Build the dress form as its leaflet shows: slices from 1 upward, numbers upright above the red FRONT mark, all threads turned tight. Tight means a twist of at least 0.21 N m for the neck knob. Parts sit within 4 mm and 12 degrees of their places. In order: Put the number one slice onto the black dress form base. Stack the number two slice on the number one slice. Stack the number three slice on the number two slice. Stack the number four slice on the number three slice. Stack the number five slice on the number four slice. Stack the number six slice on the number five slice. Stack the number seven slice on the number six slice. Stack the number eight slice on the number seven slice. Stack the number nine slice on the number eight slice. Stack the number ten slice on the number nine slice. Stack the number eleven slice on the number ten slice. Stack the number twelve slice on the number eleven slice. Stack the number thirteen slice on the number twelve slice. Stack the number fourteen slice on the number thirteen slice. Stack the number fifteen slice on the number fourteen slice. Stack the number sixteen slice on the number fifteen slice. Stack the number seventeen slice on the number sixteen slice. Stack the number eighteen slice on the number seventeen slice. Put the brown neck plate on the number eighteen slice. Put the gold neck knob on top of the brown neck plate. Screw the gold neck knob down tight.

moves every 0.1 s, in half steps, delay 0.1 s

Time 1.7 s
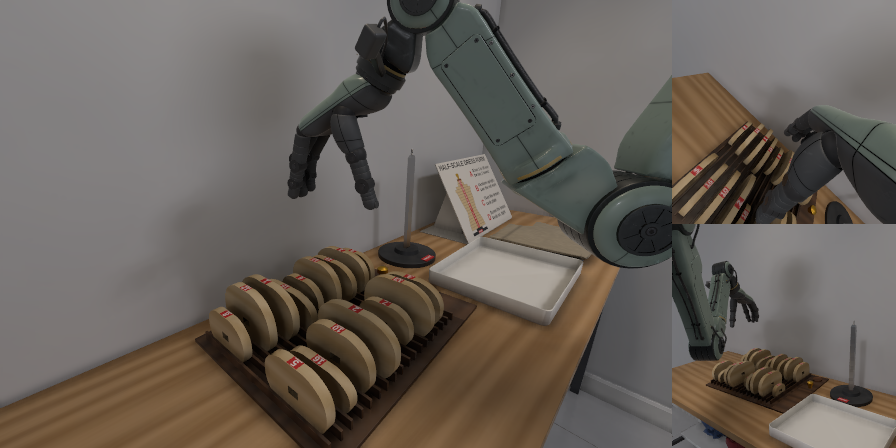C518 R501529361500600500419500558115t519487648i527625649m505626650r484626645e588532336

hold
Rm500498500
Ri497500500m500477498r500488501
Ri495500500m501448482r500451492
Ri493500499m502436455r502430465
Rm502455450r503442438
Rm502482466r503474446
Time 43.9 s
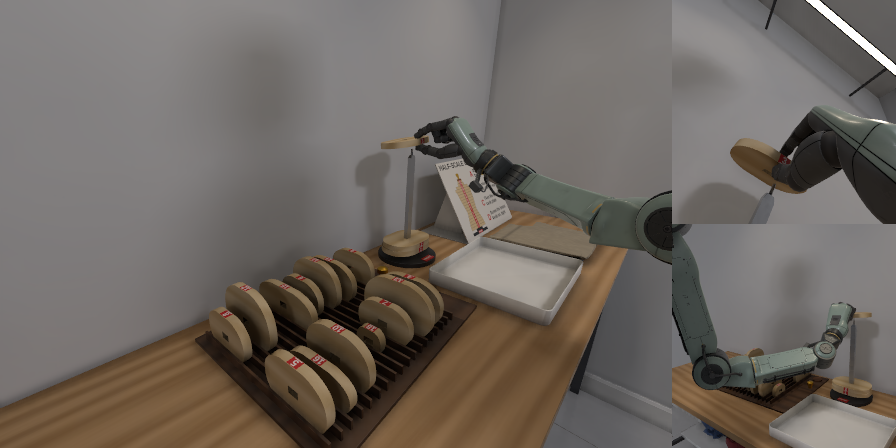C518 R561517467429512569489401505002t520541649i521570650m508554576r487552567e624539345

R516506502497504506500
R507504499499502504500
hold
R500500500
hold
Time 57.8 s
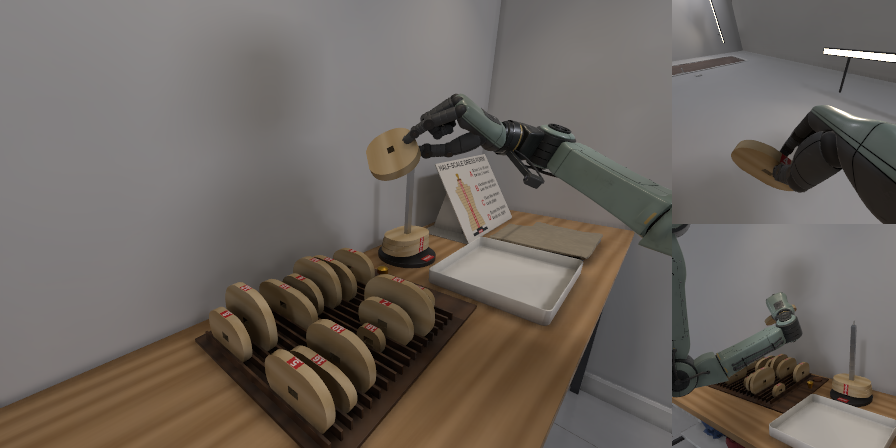C518 R541514404409533526459415467002t519541648i521570650m508554576r487551567e628540324

R512502569494524531500
R516502574494526528500
R521504578493528527500
R523504581491528525500
R526506584491528523500
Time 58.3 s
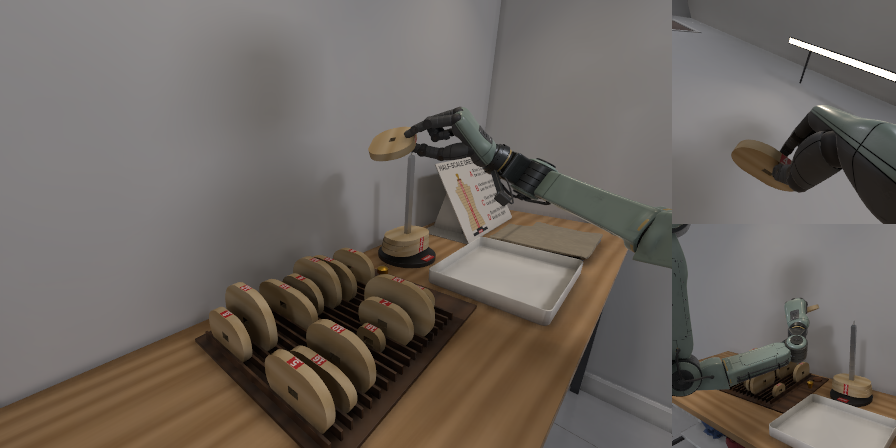C518 R546514425412511546478404480002t519541648i521570650m508554576r487551567e628540326

R528506585490528521500
R531506582491528520500
R532506581491528517500
R532506578491526514500
R533508574493522513500
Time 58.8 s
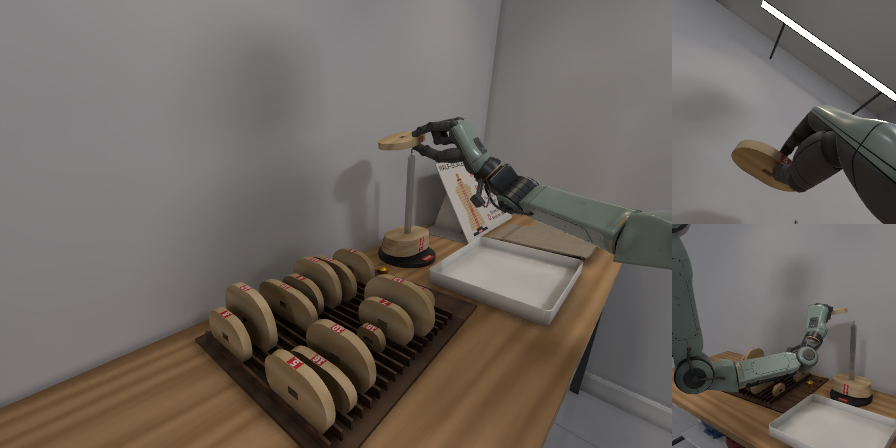C518 R555516449425501566493400493002t519541648i521570650m508554576r487551567e626540333

R532508567494518508500
R529510558494516506500
R524510544496514504500
R518510530497510503500
R511508517497506503500
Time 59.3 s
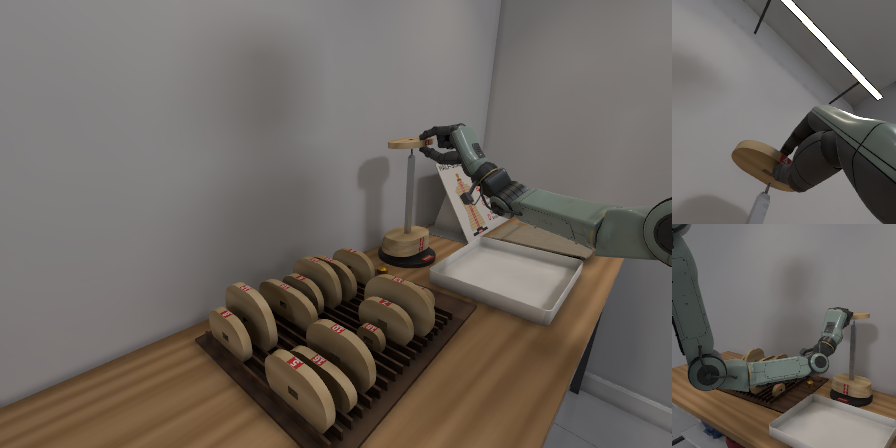C518 R563519465435500576499400499002t519541648i521570650m508554576r487551567e624539342

R506504509499504501500
R503500503
hold
hold
hold
R499500501497500506500t505519494
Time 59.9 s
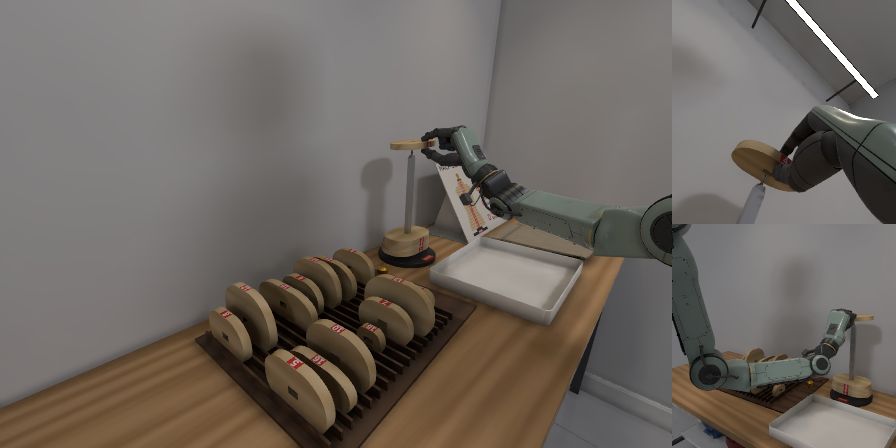C518 R565520467437500578500400500002t519541648i521570650m508554576r487551567e624539343

R497504503494498508500
R499514501
R500522500499500501500
R500526500
R500528500
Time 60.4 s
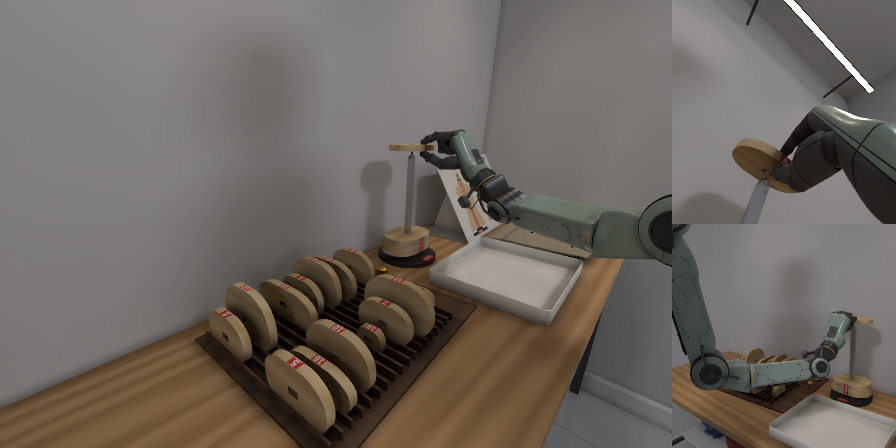C518 R564524468437500577504400503002t520541648i521570650m508554576r487551567e623539344

R500528500
R500526500
R500516500
hold
hold
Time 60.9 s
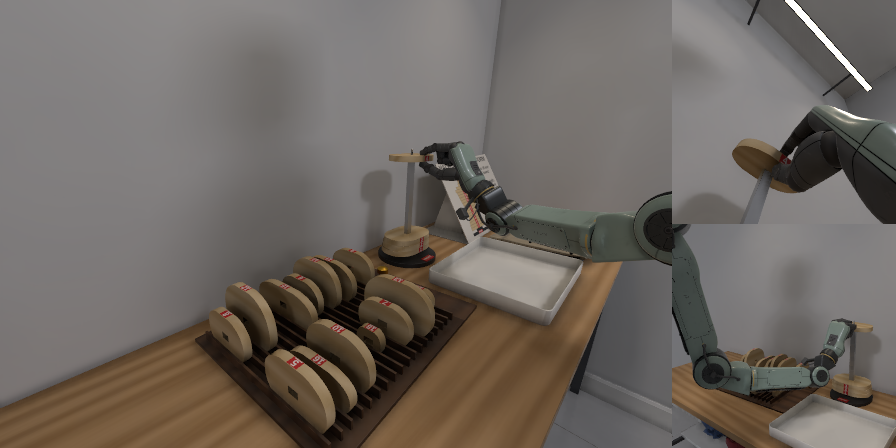C518 R564530468437500577504400503002t520541648i521570650m508554576r487551567e623539345

R500500500t503515496i503485495
R500504500t501505499i501495499
R500506500t500499500i500501500
R500504500
R499506501493500496500t500499500
R497510503486500489500i500501500
